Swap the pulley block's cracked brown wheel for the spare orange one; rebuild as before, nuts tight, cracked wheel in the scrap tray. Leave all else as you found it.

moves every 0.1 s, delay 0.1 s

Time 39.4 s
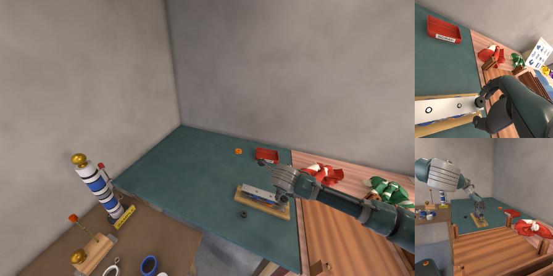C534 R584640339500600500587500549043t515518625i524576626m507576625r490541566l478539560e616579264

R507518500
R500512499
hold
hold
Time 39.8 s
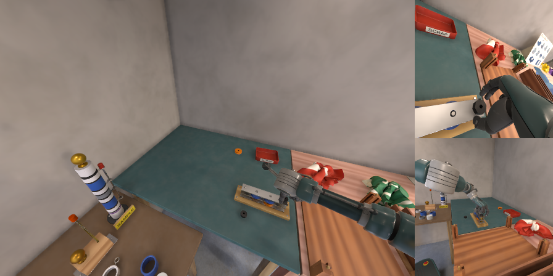C534 R589647340500600500588500547043t515518625i524576626m507576625r490541566l478539560e616581263

hold
hold
R497499499500501500500t500503500i500497500m500497500
R495498499t500505500i500494500m500495500
Rt500505500m500495500
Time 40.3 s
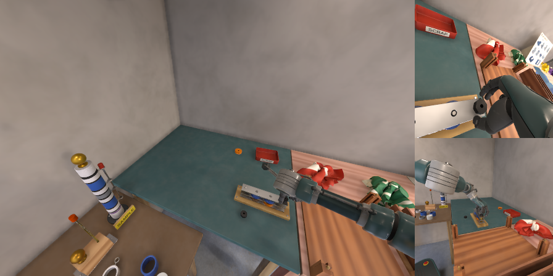C534 R589648340500600500588500547041t515519625i524575626m507575625r490541566l478539560e616581263

Rt500505500i500494500m500495500
Rt500505500i500494500m500495500
Rt500505500i500494500m500495500
Rt500505500i500494500m500495500
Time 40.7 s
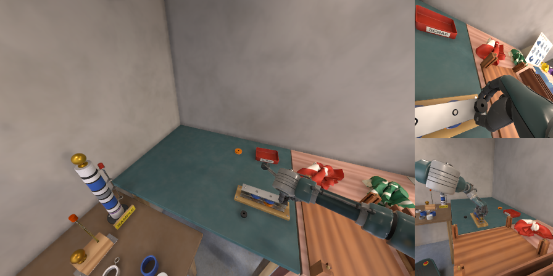C534 R588647340500600500588500547028t515525625i524567626m507568625r490541566l478539560e616581264

Rt500500499i500499500m500495500
Rt500508498i499495498m499496498
Rt502524492i498487495m499490495r500500497l501501498
Rt504537485i497481493m499484492
R498499498500498500500r500500497l501501497
R498499499500490501500r500500497l501500498
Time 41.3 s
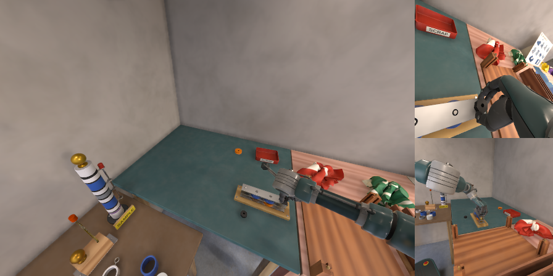C535 R588647340500600500588500547021t514528624i524565625m506565625r490541564l479540558e616581264

R499499499500480501500t505533486i497481493l501500498
R499499499501468500500r500500497l500500498
R498499499501459500500
R498500499500451501500r500500497l500500498
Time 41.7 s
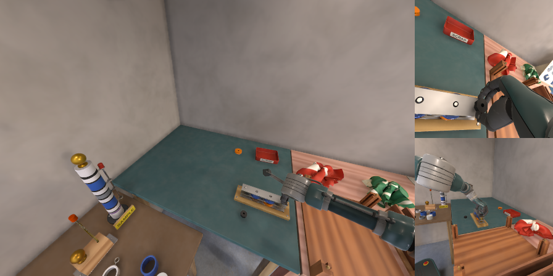C534 R588647340500600500567500574021t514529624i525565625m506565625r490541561l479540555e619578258

R498500499500448501500t506537483i496479492m499483492l500501498
R498500498500454501500t506538482i496478492m499482492r500501497l500501498
R497500498500463501500l500501498
R497500498500467501500r500501498l500501498
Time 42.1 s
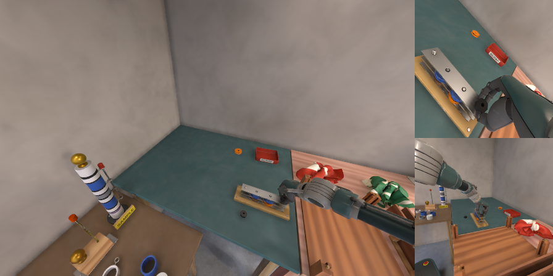C534 R588647340500600499506501600021t514529624i524565625m506565625r490541558l478541553e623571247

R497500499501474501500
R497500499501486500500
Rr500501499
hold
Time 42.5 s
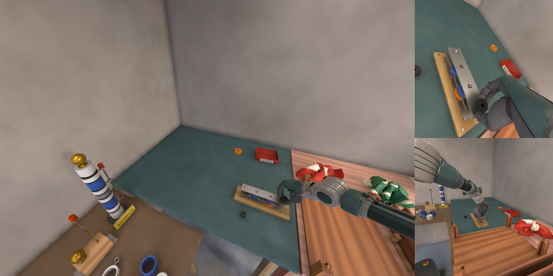C534 R588647340500600501476499597021t514529624i524565625m506564625r490542557l478542551e623570245

hold
R497500498t504523492i498487496m500490496
R498500497t500502500i500499500m500499500
R498500495t500499500i500501500m500501500r500499500
R498500493t500499500i500501500m500501500
R499500492t501498499i500501499m500501499
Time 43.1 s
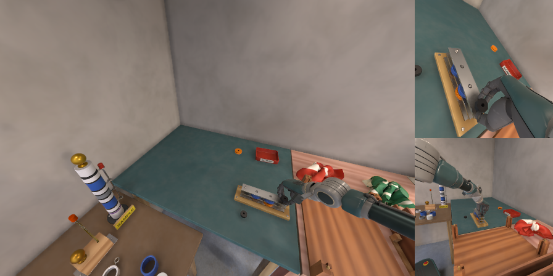C535 R589647339500600501476499597025t513527624i524568626m506568626r490542556l478542551e624569244

R500500491t501497500i500501500m500500499
Rt501492500i499506499m500504499r500500503l500499501
Rt500491501i499508499m500506499r500499503l501498505
Rt500493501i499507499m501505499r500499507l500499504
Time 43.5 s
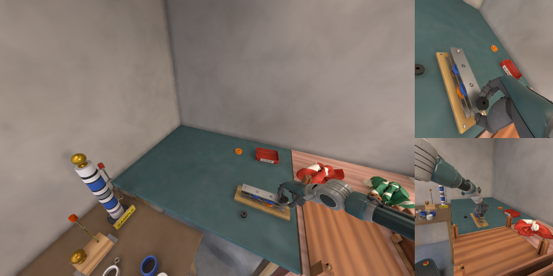C535 R589647337500600501476499597037t514522624i524574626m506575626r490541557l478541552e624568242

Ri499505499m501504499l501498504
Rt501499500i500499500l501498503
Rr500500502l501499503
R498500499i500497501m500498501r500500502
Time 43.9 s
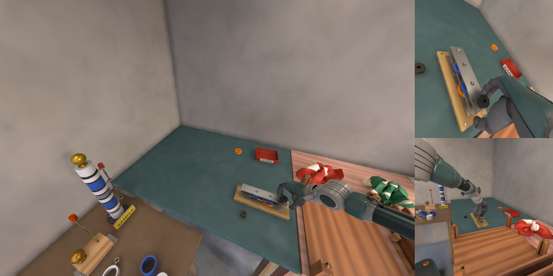C534 R589647337500600500476500597047t515517625i523579625m507580625r490540563l479538557e624569243

R498500499m500496501r500500502
Rl500500501
Rl500500501
Rl500500501
Rm500497499
R496499498
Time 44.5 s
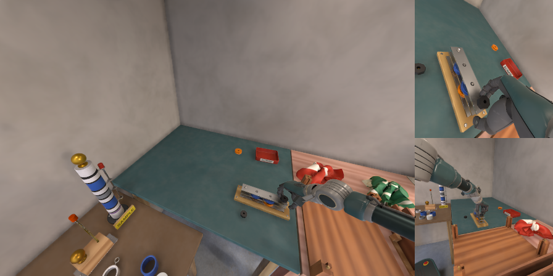C534 R589647337500600500476500597045t515517624i523577626m506578626r490540566l479539559e624569243

R490499497
R486499490
R485498480m500496500
R495499474m500495499
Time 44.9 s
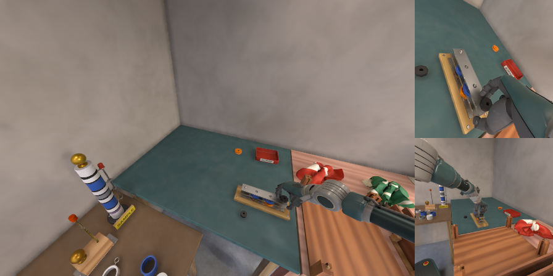C535 R586647336500600500476500597045t515517624i523576626m506579625r490540566l479539559e624569242

R510499474
R523500483m499495499
R531500497
R530501511
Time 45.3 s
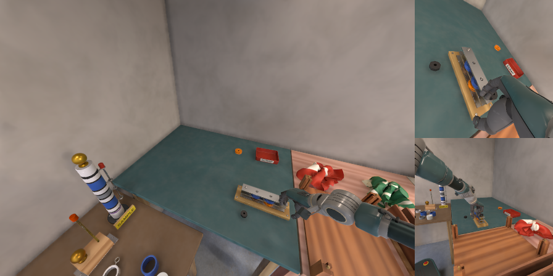C534 R588647327500600501476499597042t515517624i523576626m507573624r490540566l479539559e625564236

R521501522m499502501
R506500526m500503501
R489499524i501506500
R474498515i502507500
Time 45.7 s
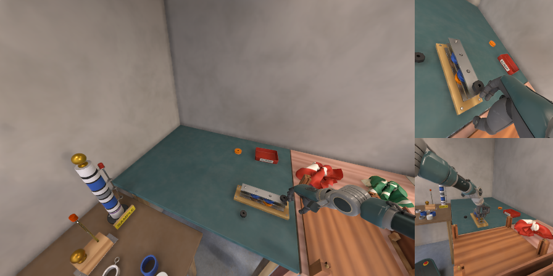C534 R597647334500600500476500597040t515517624i522572625m506574625r490540566l479539559e624566239

R465498503m500501500
R466498488i502501500
R477498478i501499500
R493499474i500498500
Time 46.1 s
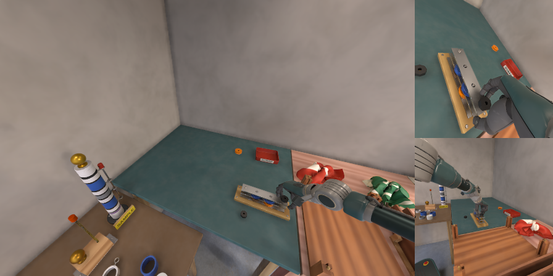C535 R586647336500600500476500597046t515517624i524579625m506579626r490540566l479539559e624569242

R510500475
R523500484i499498500m500495499
R532500497
R532500511
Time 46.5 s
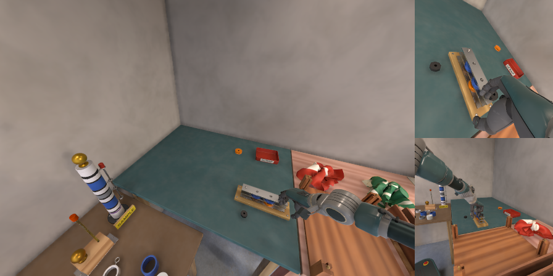C534 R588647327500600500475499597044t515517624i524577625m507575625r490540566l479539559e626564236

R522501522
R505499526m500502500
R489499525i501505501
R482499517500500500500i501507501
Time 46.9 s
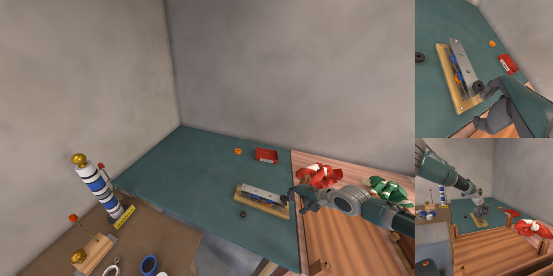C534 R597647334500600500476500597041t515517624i523571625m506575625r490540566l479539559e624566238

R486499508i502507501
Ri502503500
hold
Ri501499500
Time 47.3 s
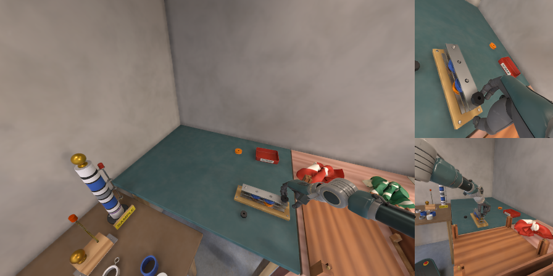C535 R593647338500600500476500597045t515517624i524579626m507576625r490540566l479539559e624569242

hold
Ri500497499
R500499499
R500499498i499496499
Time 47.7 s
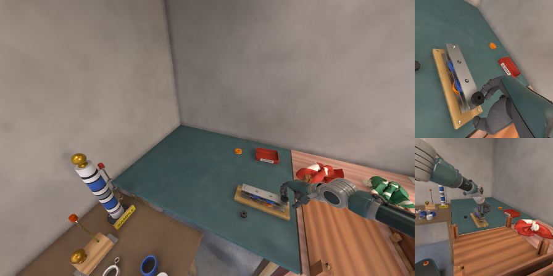C534 R593647338500600500476500597045t515517624i525579625m507576625r490540566l479539559e624569242

Ri499496500
Ri499495500
Ri499495500
R497499498i499494500
R485499495
